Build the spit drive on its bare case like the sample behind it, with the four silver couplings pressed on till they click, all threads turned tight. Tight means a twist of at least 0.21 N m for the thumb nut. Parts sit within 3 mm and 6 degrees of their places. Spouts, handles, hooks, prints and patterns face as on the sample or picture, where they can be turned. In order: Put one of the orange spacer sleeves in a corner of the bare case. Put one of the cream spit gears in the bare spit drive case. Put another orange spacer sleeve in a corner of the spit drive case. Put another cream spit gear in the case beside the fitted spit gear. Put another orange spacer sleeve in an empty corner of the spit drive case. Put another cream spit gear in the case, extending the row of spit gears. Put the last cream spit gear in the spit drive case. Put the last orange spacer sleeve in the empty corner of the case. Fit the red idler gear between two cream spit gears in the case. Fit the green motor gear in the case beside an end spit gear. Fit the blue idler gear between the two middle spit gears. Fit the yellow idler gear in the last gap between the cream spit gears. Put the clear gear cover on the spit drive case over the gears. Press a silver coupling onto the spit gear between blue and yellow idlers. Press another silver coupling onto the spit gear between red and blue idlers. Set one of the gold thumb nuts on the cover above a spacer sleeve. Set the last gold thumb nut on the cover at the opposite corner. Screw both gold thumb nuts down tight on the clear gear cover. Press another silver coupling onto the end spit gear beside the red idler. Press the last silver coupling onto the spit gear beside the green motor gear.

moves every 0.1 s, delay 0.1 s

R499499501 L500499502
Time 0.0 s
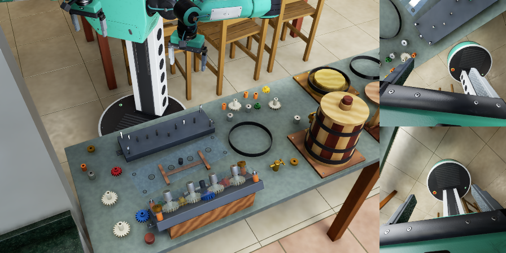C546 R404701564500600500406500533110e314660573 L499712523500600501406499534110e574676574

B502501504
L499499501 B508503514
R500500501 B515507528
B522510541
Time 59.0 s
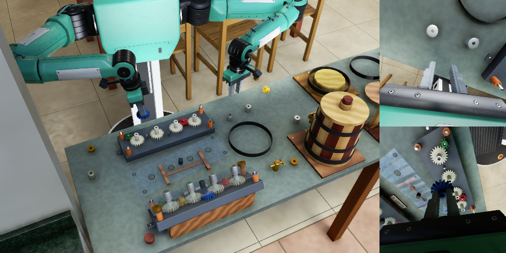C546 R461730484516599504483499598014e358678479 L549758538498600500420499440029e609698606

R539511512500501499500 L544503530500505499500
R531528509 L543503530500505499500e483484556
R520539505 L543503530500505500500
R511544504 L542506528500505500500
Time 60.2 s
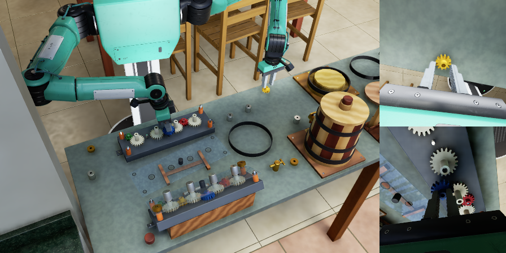C546 R480758489517598504484499599014e380691474 L587769562499600500411499454029e595683650

R499499501
hold
R498499500 L497499500
hold
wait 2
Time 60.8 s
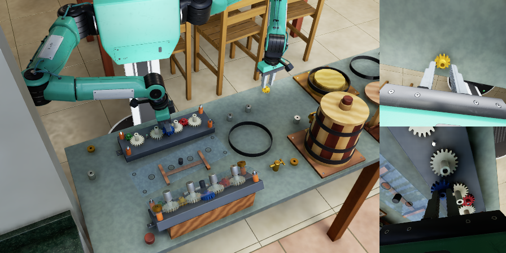C546 R480758488517598504484499599014e380691474 L586769562499600500411499454029e595683650

R499501501 L499502500
R499503501 L500505500
R499504501500500501500 L500506500
R499504501 L499506500
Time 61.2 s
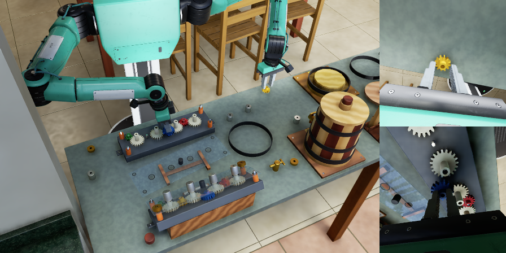C546 R480759488517598504484499599014e380692474 L586770562499600500411499454029e596683649

R499506501 L499505501500500499500
R499509500 L499504501
R498511501
R498510501
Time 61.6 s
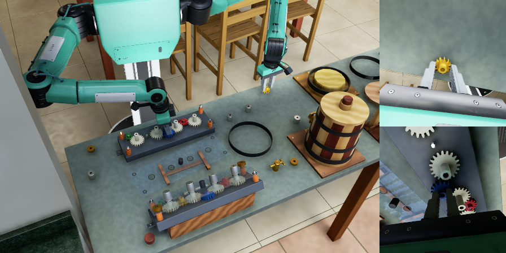C546 R480763488516599504484499599014e381693473 L586773562500600500411500454029e596683648

R499506501
L499499501
R499500501
hold
R499500501500500500525 L499499500500500500471
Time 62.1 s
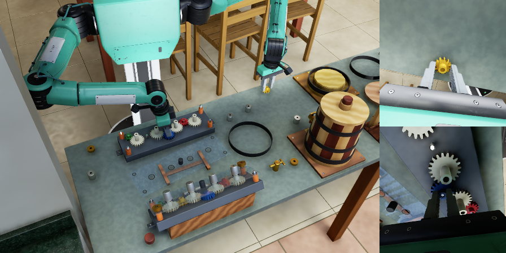C546 R480765488517599503484499599014e381695474 L586773562500600500411500454029e596683648

hold
L499499501
hold
R499498500
R499493500
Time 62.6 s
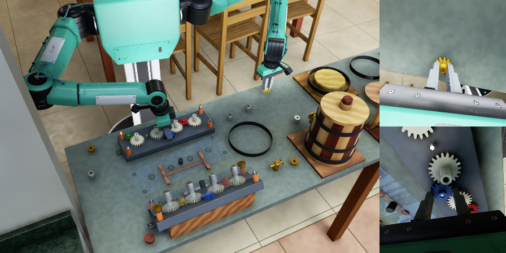C546 R480765489516599503484499599039e381695474 L586773562500600500411500454014e596683648

R499487501 L499497501
R498481501 L499487501e498502503
R497476500499499500500 L497477499500501500500e497503506
R489476495499496500500e491484501 L485470492500503500500e501506499
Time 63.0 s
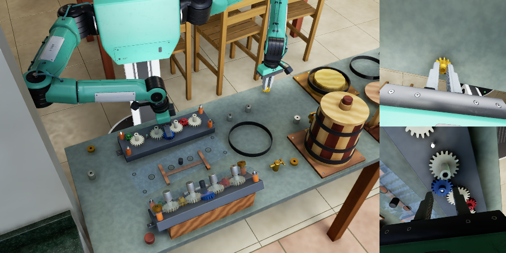C546 R480761488516599503484499599039e380693474 L586771562500600501411500454014e596683649

R481480489499494501500 L471470484500504500500
R474488484499492501500 L461477477500505500500
R471496482500491501500 L456486474500506500500
R470501482499491501500 L453491473500507500500
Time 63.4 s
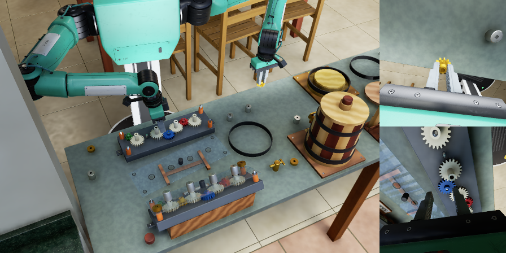C546 R472752484515599503476501597039e373687475 L575759555500600500409500459014e599686644

R470503483499490502500 L453492473500508500500
R470504483499490502500 L453492473500508500500
R470505482498490502500 L453493473500508500500
R470505482498489502500 L453493473500508500500
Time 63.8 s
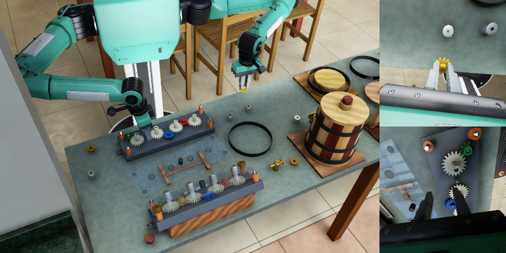C546 R458754475512599504460501591039e358689478 L552756542500600500404500471014e609697612

R470505482499488502500e479500507 L453492473500508500500e502515425
R469505482499488502500 L453492473500508501500
R470504482498489502500 L454492472499509500500
R470505483498489502500 L454493472499509500500
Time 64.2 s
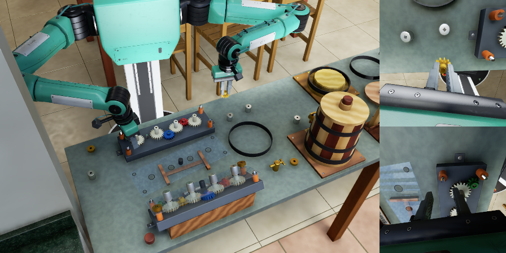C546 R446756468509600504445501584039e351689480 L534753531499600501402500482014e608701586

R470505483498488502500 L453493473500509500500
R470505482499488502500 L453493473500509500500e471503432
R470505482499489502500 L454492473499509500500
R470505482498489502500 L454492473499509501500
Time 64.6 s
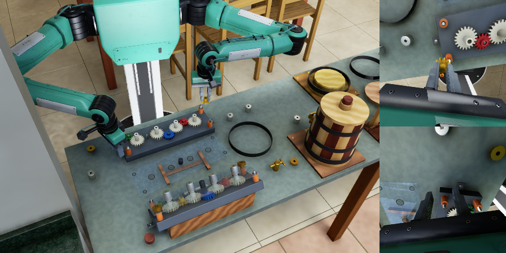C546 R431759458505600503430501571039e341690485 L510750517500600501400500497014e594705548

R471505482498489502500 L453493473500509501500
R472505483499490501500 L454493473500509500500
R473506484499491501500e488501507 L454493473499508500500
R477508486498491502500e492499505 L454492473499508500500
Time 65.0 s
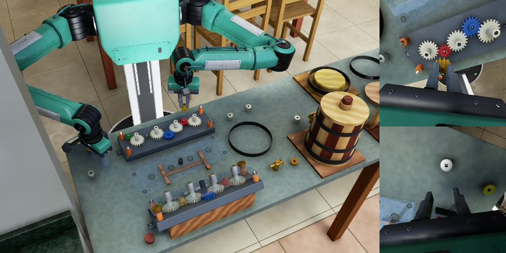C546 R418762451502600502419501559039e334691489 L489747504499600501401499511014e576705526

R482508490498491502500 L454493473499508500500e458494465
R488508493499493502500 L455497473499507501500e458494470
R494507497499494501500 L457502474499507501500
R499504500 L464517479499507500500
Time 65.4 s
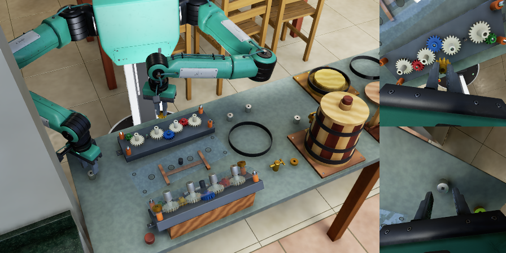C546 R411766446500600501412500548039e332692490 L468745492499600501403499523014e556703512

L474530484499506500500
L487530491500506501500
L497523498500505501500
L501512501
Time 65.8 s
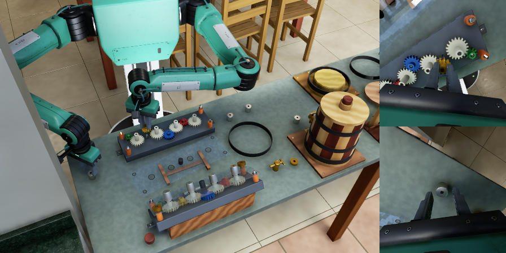C546 R411767446500600500411500546039e332692490 L458755486499600501405499531014e549708509

R500499501500499500500 L501504501
R500499501
hold
hold
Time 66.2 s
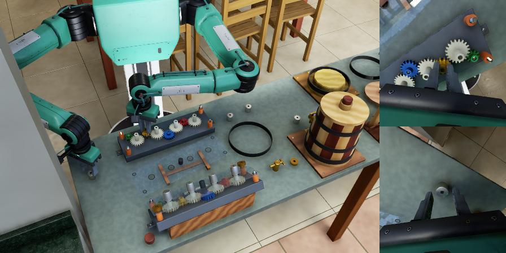C546 R411767446500600500411500546039e332692490 L458759486499600500406499533014e549710509

hold
L502499502
R502499502 L503499502
hold
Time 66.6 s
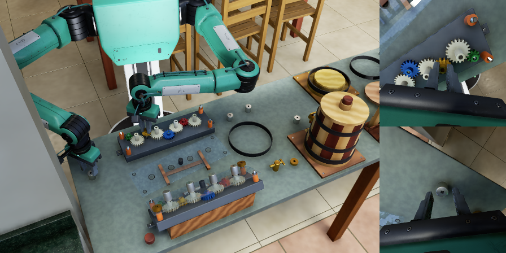C546 R411767446500600500411500546039e332692490 L458759486499600500406499533014e549710509

R502499501
hold
hold
R500503501 L500501501500501500500
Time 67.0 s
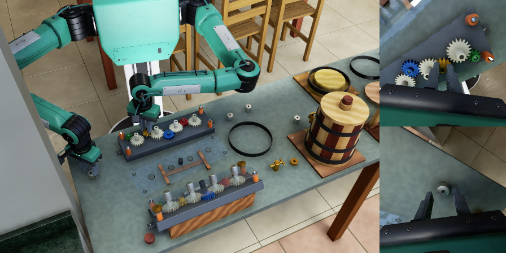C546 R411767446500600500411500546039e333692490 L459759486499600500406499533014e550710509

R500508501 L499503501
R501511501 L499504501500501501500
R501511501 L500504501
R500510502 L501506501
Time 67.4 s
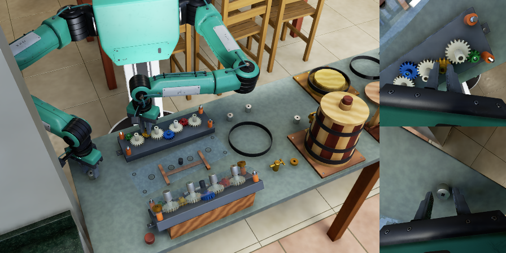C546 R411772446500600500411500546039e333694489 L458761486498600501406498534014e549711509

R500508501 L501508501
L501510501
R501500501 L501512501
L501508501
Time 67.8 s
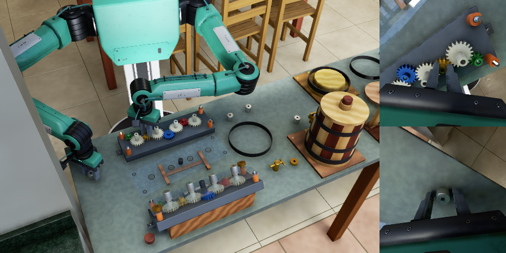C546 R411774446500600500411500546039e333696489 L458765486498600501406498534014e550713510

hold
hold
L501500501500500500517
hold
hold
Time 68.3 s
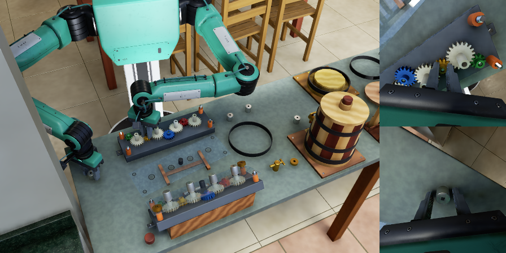C546 R411774446500600500411500546039e333696489 L458766486498600501406498534018e550714510

hold
L500494501
L500487501
L505482497500497500500
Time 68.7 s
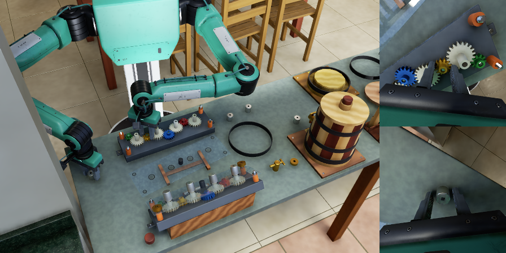C546 R411774446500600500411500546039e333696489 L458765486498600501406498534031e549713510

L514481490500492500500
L523485483500487500500
L530492478500485500500e516492507
L532497475499483500500
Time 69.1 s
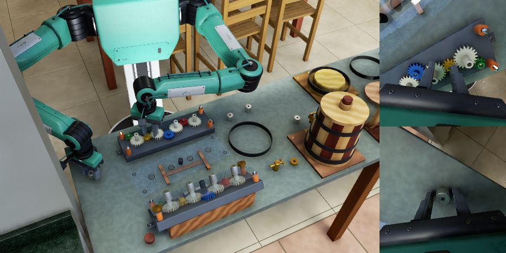C546 R411774446500600500411500546039e333696489 L464758482498600501403498523031e553710511

L533500475499482500500
L533502475500482500500
L532503474500482500500
L530505476500482500500
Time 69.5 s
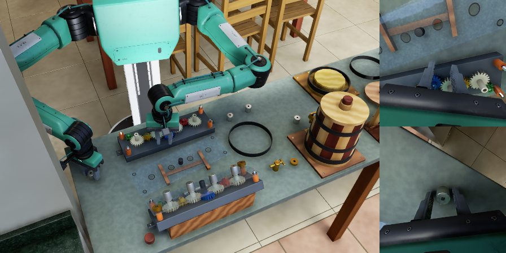C546 R411774446500600500411500546039e333695489 L480759468498600501400498493031e562709516

L527506479500483500500
L521507484499485500500
L513509491499487500500
L506507496500490500500
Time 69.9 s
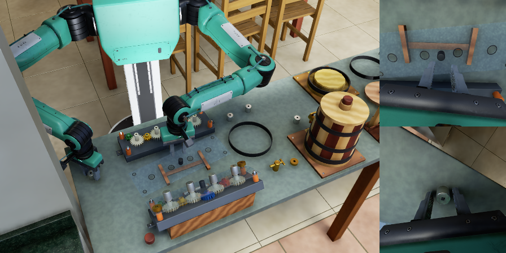C546 R411774446500600500411500546039e333695489 L489762460498600501404499471031e564710517

L502503499
hold
hold
hold
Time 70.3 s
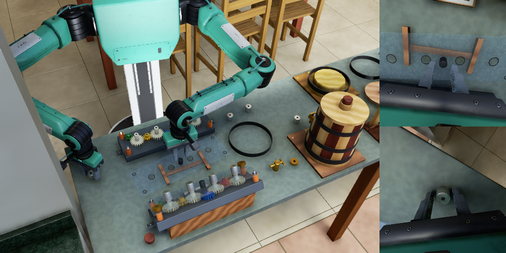C546 R411774446500600500411500546039e333695489 L491764458498600501407499462031e564712518

hold
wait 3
L499507501
L499514501e497505499
L500517501e498506500
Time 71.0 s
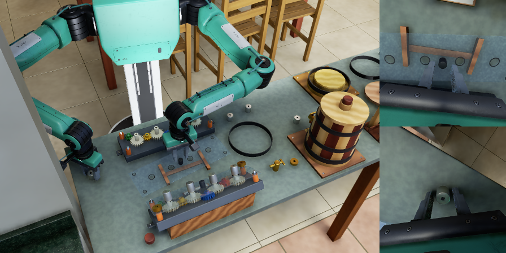C546 R411774446500600500411500546039e333695489 L490766458498600501407499462031e564712518

L500515501
L500509502
hold
hold
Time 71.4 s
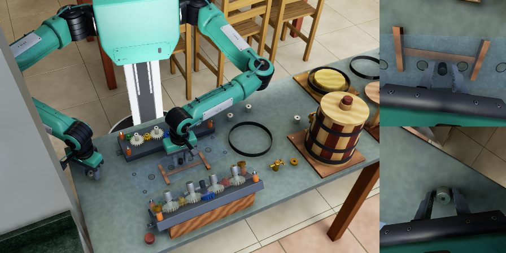C546 R411774446500600500411500546039e333695489 L490772459498600501407499463031e564715518

L501499501499500499469
hold
L500499501500500500500
hold
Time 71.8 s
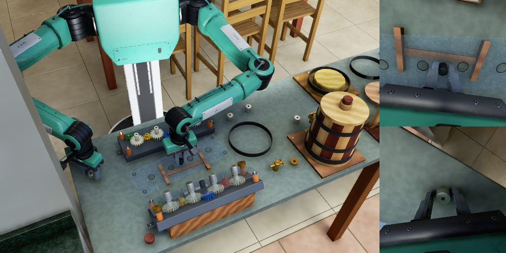C546 R411774446500600500411500546039e333695489 L491772459499600500407499462017e564715518

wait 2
L500497501
L500489501
L500478501
L499468504
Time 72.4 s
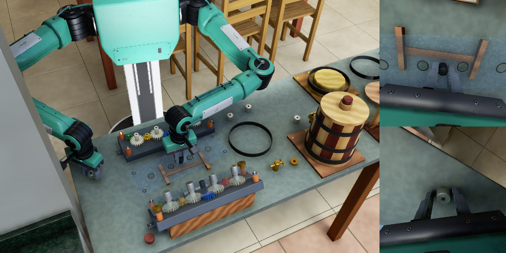C546 R411774446500600500411500546039e333695489 L490767458499600500407499462017e564713518

L498462508
L494467518500501500500e504485500
L490476528500503500500e504489501
L487486535500503500500e505497503
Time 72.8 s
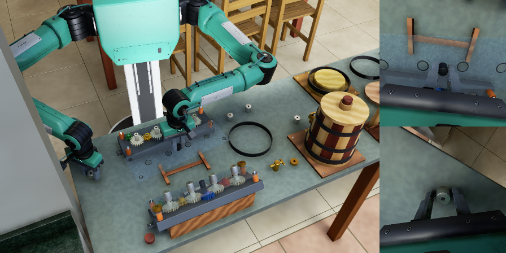C546 R411774446500600500411500546039e333695489 L488754466499600500406499465017e566707518

L486492538500503500500e504501503
L486496539501503500500e503501502
L485497538501503500500
R500499501 L485500538500503500500
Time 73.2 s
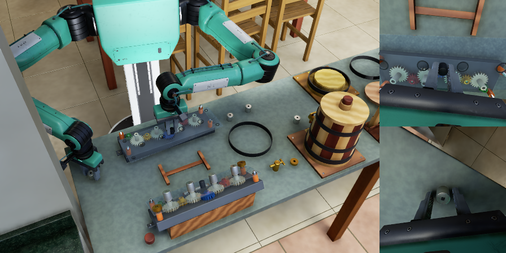C546 R411774446500600500411500546039e333695489 L482752480499600500405499468017e567706519

L486503536500503501500
L490506527501503501500
L494508517501503500500
L498505508
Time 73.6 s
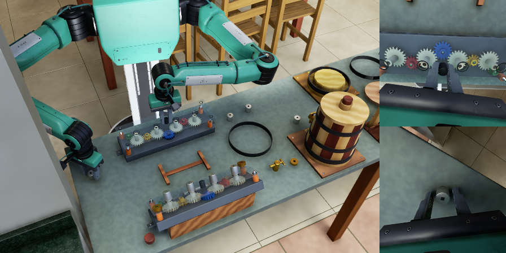C546 R411774446500600500411500546039e333696489 L477754493498600500404499473017e567709519

L500501503
hold
hold
L500500500499500500500
L500502500
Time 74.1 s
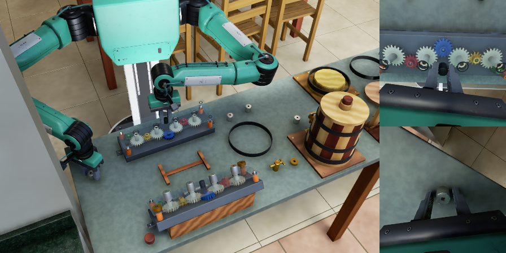C546 R411774446500600500411500546039e333696489 L477755494499600500404499473017e567710519

L500503501
L500504501
L501505501
L501505501
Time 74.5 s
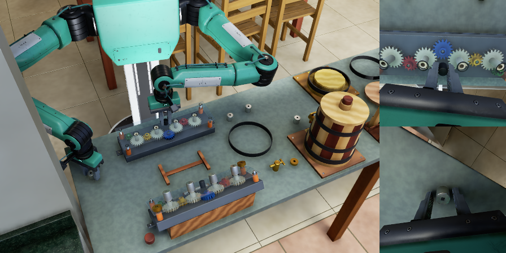C546 R411774446500600500411500546039e333696489 L476757494499600500404499473017e567711519

L501503501
hold
hold
hold
L500501501
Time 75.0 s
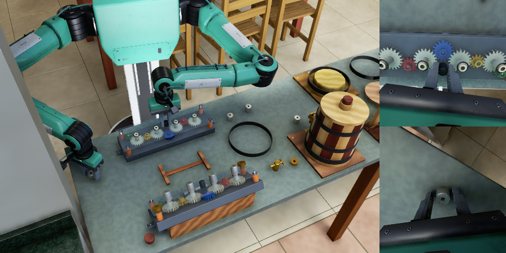C546 R411774446500600500411500546039e333696489 L477758494499600500404499473017e567712520

L500504501
L501506501
L501505501
L500502501499500500500
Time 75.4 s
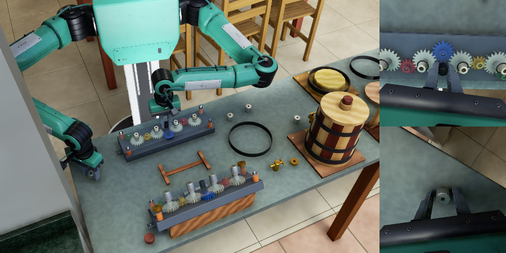C546 R411774446500600500411500546039e333696489 L477761494499600500404499473017e567713520

hold
hold
hold
R501499501500500501461 L501500500500500500513
hold
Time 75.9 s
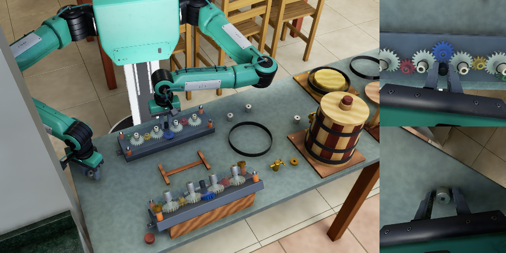C546 R411774446500600500411500546039e333696489 L476761494499600500404499473017e567713520

hold
R500499501
L500497502
L500487502
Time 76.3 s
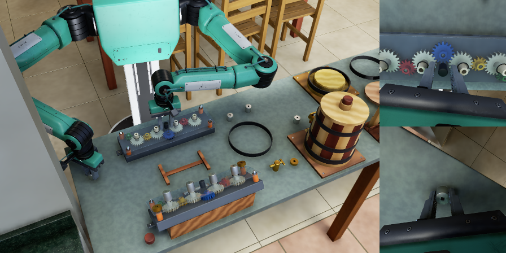C546 R411774446499600500411499546024e334695489 L477761494499600500404499473030e567713520

R500497501 L502477502
R500488501 L512471506500498500500e512482505
R501477502 L524470512500497500500
R504465505500501500500 L538483518500496500500
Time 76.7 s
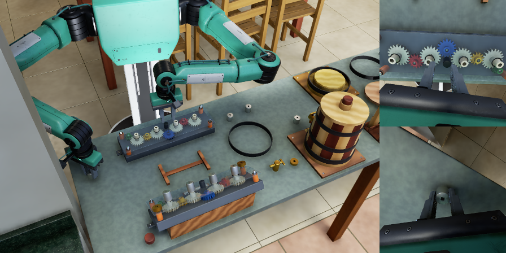C546 R411771446499600500411499546024e333695489 L480751495499600500404499472030e569708520

R510459508500502500500 L547498522500495500500
R522466517500503500500 L550506523500495500500
R533477526500504500500 L549509523500495500500
R538486531500504500500 L549510522500494500500
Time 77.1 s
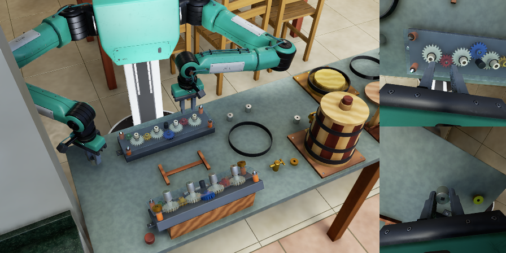C546 R418756451500600500413500549024e334689489 L501751504499600499406499465030e585707536

R539492533500504500500e528492486 L549509522501493500500
R540495533500505500500 L548509522501493500500
R540495533500506500500 L548509522500493500500
R539496533500506499500 L548509522500494500500
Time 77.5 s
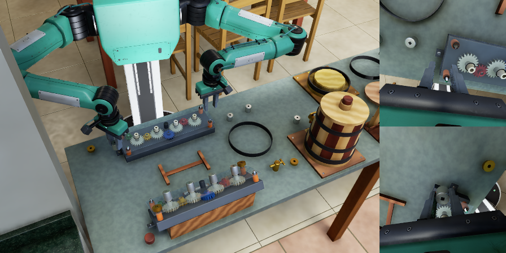C546 R438752467499600500417499556024e349685482 L526756515499600499411499454030e603707567

R539496532500505499500 L548509522500494500500
R539496532501505500500 L548509522500494500500
R539496532501505500500e541497489 L547509521500494500500
R537498531500505499500e541496492 L545511520500494500500
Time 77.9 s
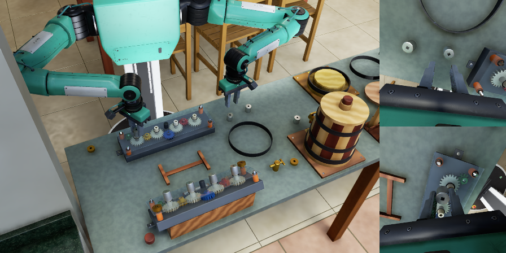C546 R454751479499600500422499562024e361685477 L545760523499600500415499447030e609704589

R533501528500504499500 L541512519500494500500
R523506521500504500500 L529513514501495499500
R514508512500504500500 L516512508500496499500
R505506505 L506508503
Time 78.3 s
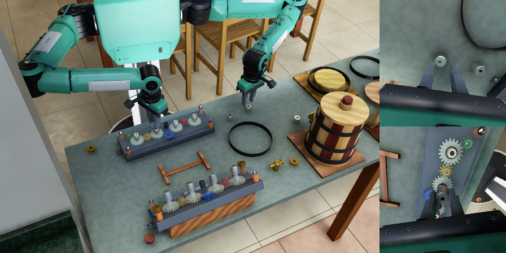C546 R467753489499600500426499567024e377684474 L561766530499600500420499440030e609698609

hold
hold
hold
hold
hold
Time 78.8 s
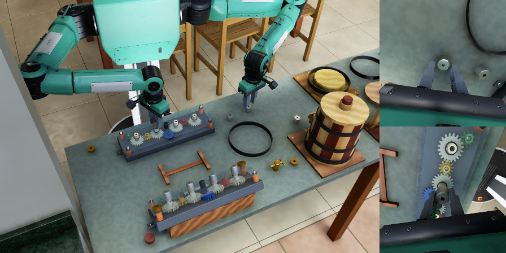C546 R468754490499600500427499568024e379685474 L562767530499600500420499439030e609698611

R498499500
R497500500 L498499500
hold
L498499500
hold
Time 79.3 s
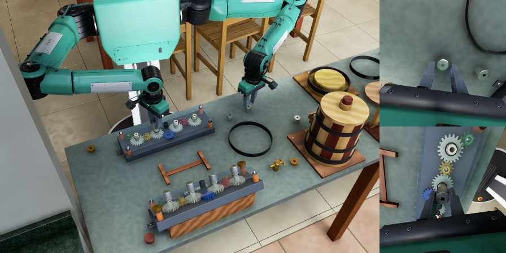C546 R468754490499600500427499568024e378685474 L562767530499600500420499440030e609698610

hold
R499501501500499499500 L499499501500500500509
R499504501
R499505501 L499503501
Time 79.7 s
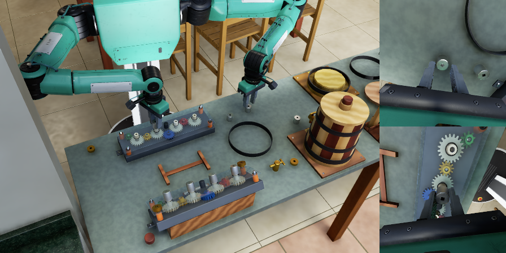C546 R468754490500600500426500568024e378685474 L562767530499600500420499440039e609698610

R499504500 L499508501
R500502500 L499511500501500500500
R500500501 L499511500
R499500502 L499510501
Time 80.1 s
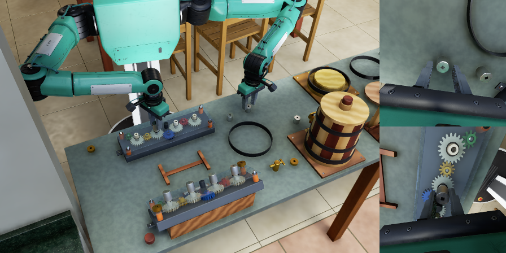C546 R468756490500600500426500567024e379686474 L562771530499600501420500440039e609699609

R497499503 L499508501
R497499501 L499504501
R499500499
R499502500 L499499500
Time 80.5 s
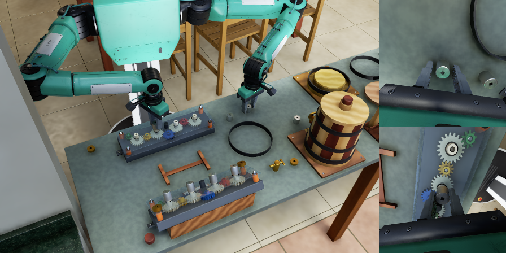C546 R468756490500600500426500567024e378686474 L562774530499600501420500440039e609700608

R499504501
R499504502
hold
hold
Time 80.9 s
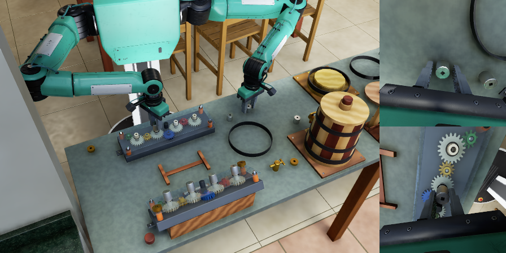C546 R468757490500600500426500568024e378687474 L562774530499600501420500440039e609700608

R499507501
R499511502
R499513502
R499515502
